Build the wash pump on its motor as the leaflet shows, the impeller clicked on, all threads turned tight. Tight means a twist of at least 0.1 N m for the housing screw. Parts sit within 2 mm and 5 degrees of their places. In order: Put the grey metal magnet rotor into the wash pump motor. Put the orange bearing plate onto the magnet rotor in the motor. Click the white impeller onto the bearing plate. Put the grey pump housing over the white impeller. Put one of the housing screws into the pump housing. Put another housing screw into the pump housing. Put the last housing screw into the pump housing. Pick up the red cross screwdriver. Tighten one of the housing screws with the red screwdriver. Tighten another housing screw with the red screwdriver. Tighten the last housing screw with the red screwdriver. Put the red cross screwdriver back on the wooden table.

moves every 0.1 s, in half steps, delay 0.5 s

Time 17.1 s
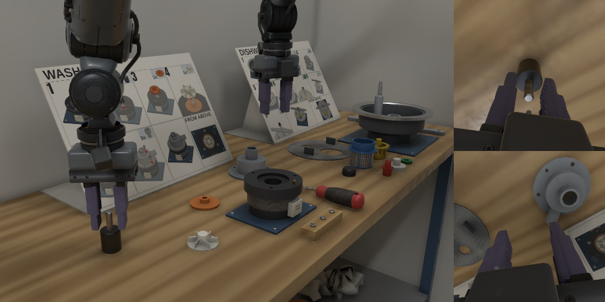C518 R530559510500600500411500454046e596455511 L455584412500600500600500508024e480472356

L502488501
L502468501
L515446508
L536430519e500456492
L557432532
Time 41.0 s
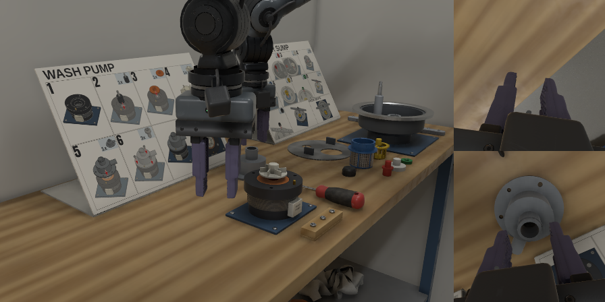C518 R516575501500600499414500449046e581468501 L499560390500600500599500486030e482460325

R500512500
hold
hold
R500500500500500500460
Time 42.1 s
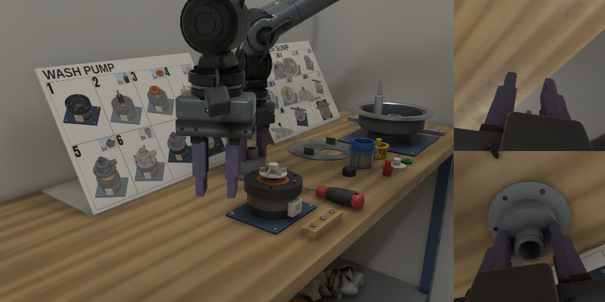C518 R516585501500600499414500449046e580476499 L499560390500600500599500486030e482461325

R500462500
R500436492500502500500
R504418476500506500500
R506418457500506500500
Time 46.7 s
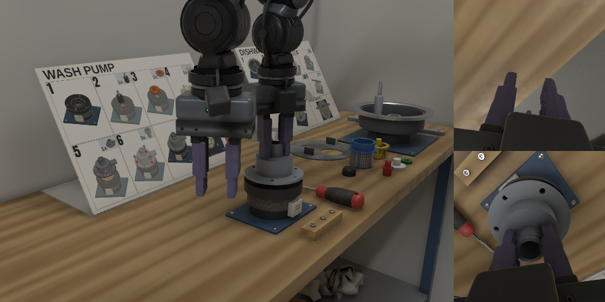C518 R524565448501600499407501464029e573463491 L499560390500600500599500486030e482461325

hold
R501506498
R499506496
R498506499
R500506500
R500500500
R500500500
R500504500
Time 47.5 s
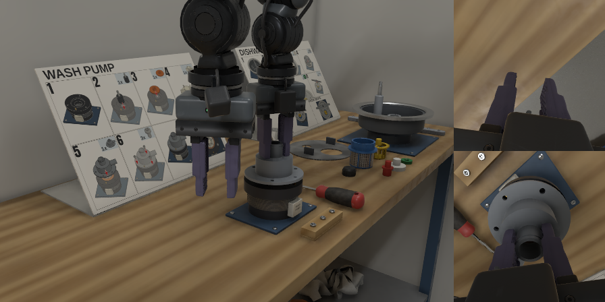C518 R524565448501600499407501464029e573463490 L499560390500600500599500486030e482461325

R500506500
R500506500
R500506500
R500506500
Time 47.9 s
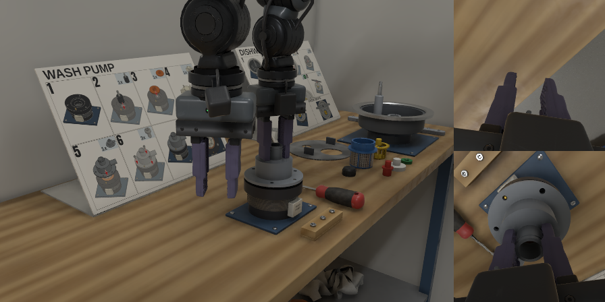C518 R524566447500600500407500464029e573463491 L499560390500600500599500486030e482461325

R500508500
R502508499
R502508499500502500500
R502506499
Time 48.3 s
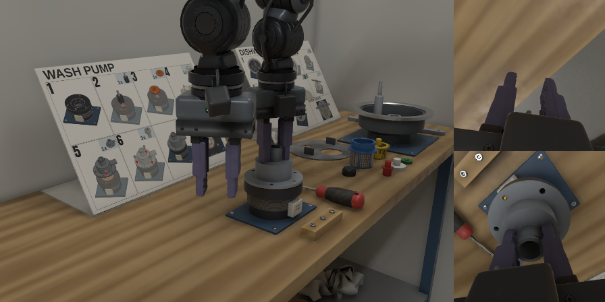C518 R524567447500600500407500464029e573464490 L499560390500600500599500486030e482461325

hold
R502506499502500499500
R500500500500500500500
hold
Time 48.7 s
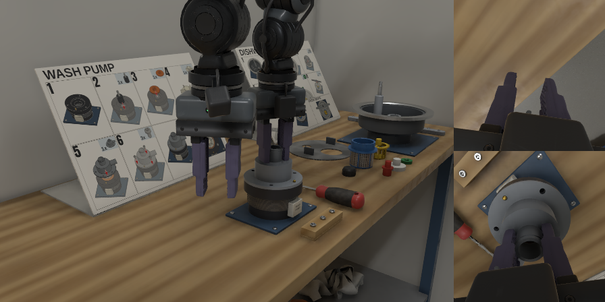C518 R523567447500600500407500464029e573464490 L499560390500600500599500486030e482461325

hold
hold
hold
R500500500500500500517 L500500500500500500490
hold
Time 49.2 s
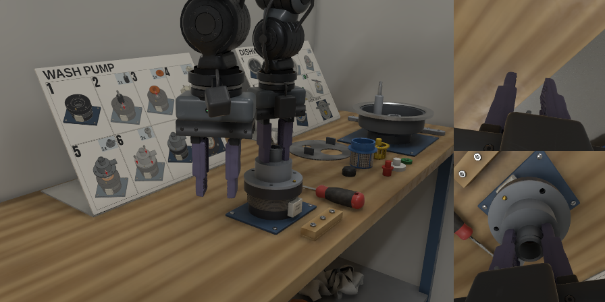C518 R523567447500600500406500465029e573464490 L499560390500600500599500486030e482461325

hold
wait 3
R500496500
R500476500500498500500
R502452501498496501500 L503500503
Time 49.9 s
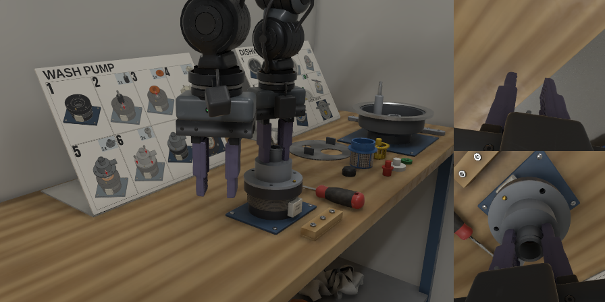C518 R523567447500600500406500465040e573464490 L499560390500600500599500486020e482461325

R512440511498492501500 L519500517
R526442526499490498500 L538500533
R546456545499488498500 L557502548
R560470558500484500500 L570504557
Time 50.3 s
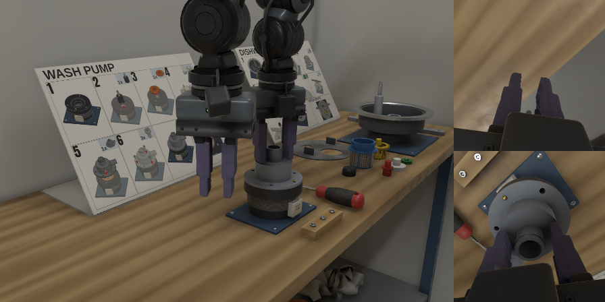C518 R524566447500600500406500465046e573464490 L499560390500600500599500486020e482461325

R569482566500484500500e568472558 L576508564e493498608
R571488567500484500500 L574512562e504502615
R571492567500484500500 L571518561e508512610
R571496567500486500500 L573526560e517524610
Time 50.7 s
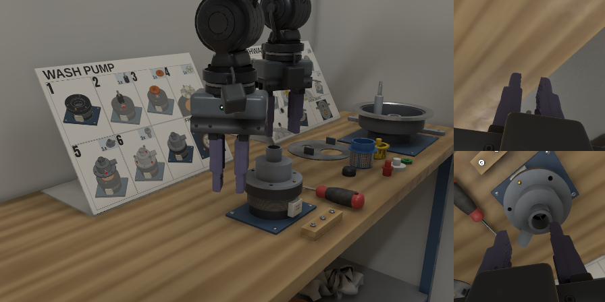C518 R527554451500600500409500459046e577457494 L504560395500600500599500486020e481460331

R571502567499486498500 L568538556e523532604
R571506567499484498500 L562550551
R570512565500484500500 L549566540
R568518564500484500500 L535578529
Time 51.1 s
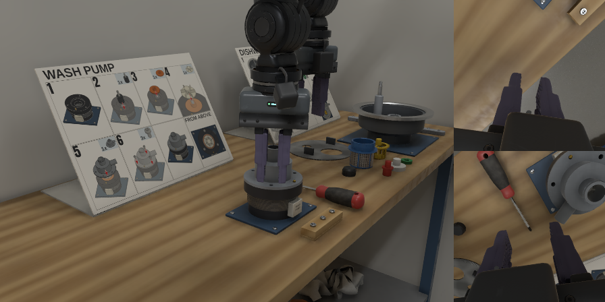C518 R544550467499600500416499446046e596450510 L523562410500600500599500486020e480461360

R556526553502486499500 L519570515
R540532539502490499500 L505550505
R520534519500492500500 L498526499
R506528507
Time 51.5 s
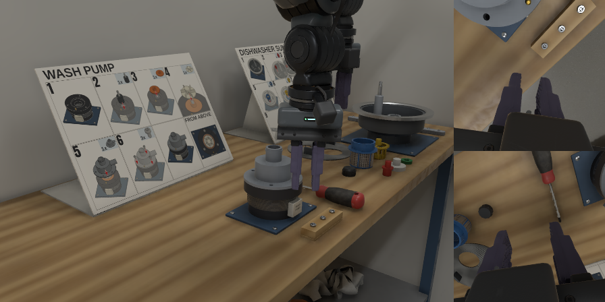C518 R560551482500600499422499437046e615450520 L536573421500600500599500486020e486471380

R500516500500498500500 L498500501
hold
R500500500
hold
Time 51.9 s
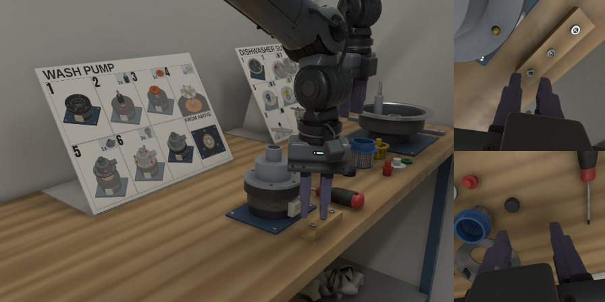C518 R569557491500600500428500431046e625453523 L539585423500600500599500486020e488479384

hold
L501504502e502496506
L502508501
L502516501
L501522502
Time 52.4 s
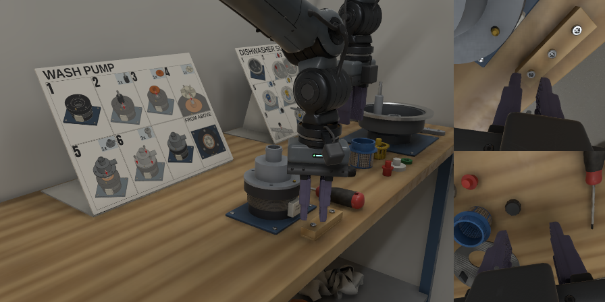C518 R570560491500600500429500430046e625455524 L538585423500600500599500486020e488480384

L500520500
L500512500
L500506500
hold
hold
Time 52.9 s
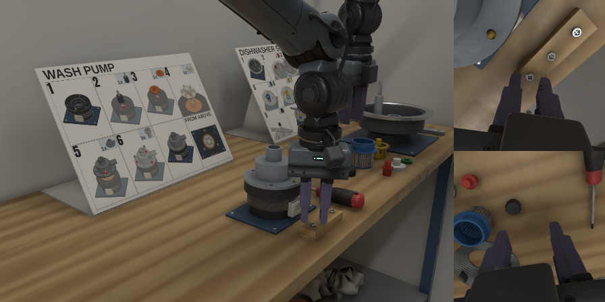C518 R569560491500600500429499430046e626455524 L539587424500600500599500486020e489480385

L500502500500500500480
hold
hold
hold
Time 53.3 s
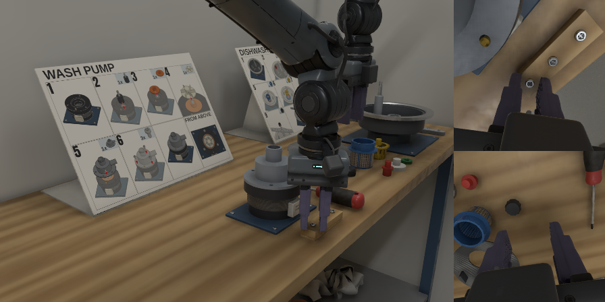C518 R569560491500600500429499430046e625455524 L539590424500600500599500485020e489482385

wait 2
L500496500
L500484500
L496460501
L491432505
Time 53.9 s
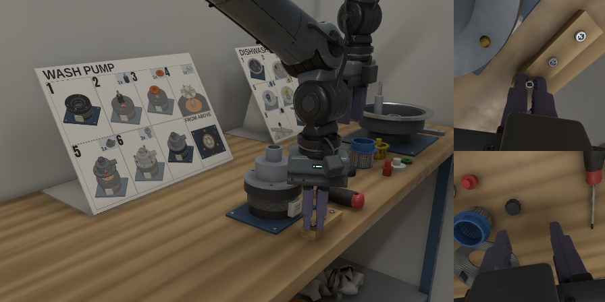C518 R569560491500600500429499430046e625455524 L539590424500600500599500485010e489482385

L479418512e491436490
L465420522500502500500
L450434531
L442450537498502501500
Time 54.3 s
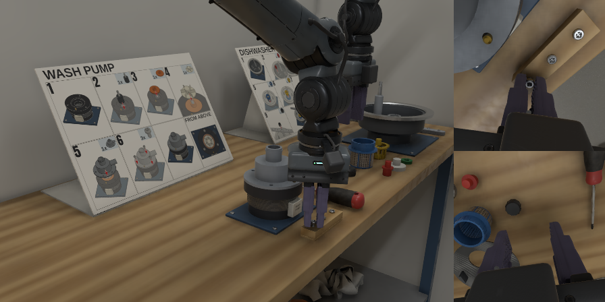C518 R570560491500600500429499430046e626455524 L539585424500600500599500485010e488480384

L445470534
L460488526
L475508515
L486522510
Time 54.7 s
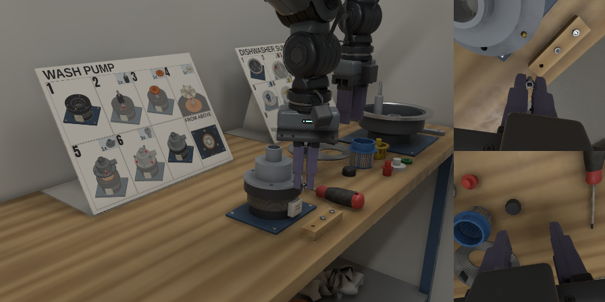C518 R569560491500600500429499430046e625455524 L533570427500600501599500485010e487469382

L495530504502502499500
L498532501
L500524500
hold
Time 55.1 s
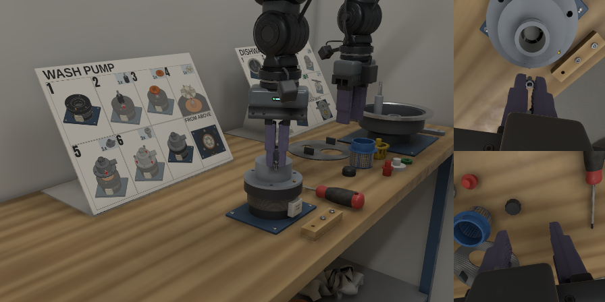C518 R569560491500600500429499430046e625455524 L522565434500600499599500484010e486464379

hold
hold
L500502500
L500504500e504494505
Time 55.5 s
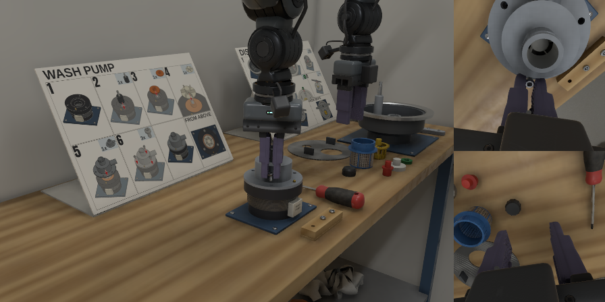C518 R569560491500600500429499430046e625455524 L521571435500600500599500483010e486468380

Re495494497 L500508500e503498503
L500510500
L500512500
L500510500
L498506499
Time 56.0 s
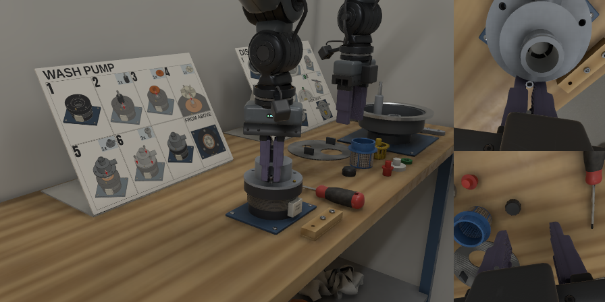C518 R569560491500600500429499430046e625455524 L521572435500600500599500483010e486469380

hold
hold
L500500500500500500500
hold
